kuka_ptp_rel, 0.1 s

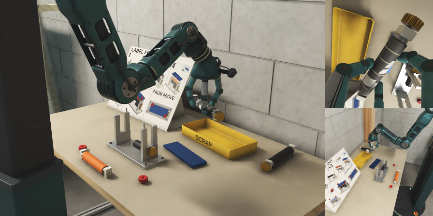R joints 11 16 104 -16 -81 -159, 510 -114 180, 4 -1 -100, -82 58 -4, 57, tips 0 -19 155, 40 23 153, -39 23 153. Torso joints 811. Base. Camera -460 -614 552, 78 53 -33, 57 -82 0

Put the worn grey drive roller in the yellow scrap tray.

PTP_REL {A1 0.05, A2 -0.13, A3 0.30, A4 0.05, A5 -0.10, A6 -0.07}
GRIP(42.0)
SET_base({forward 26.8, left 0.0, turn_left 0.23})
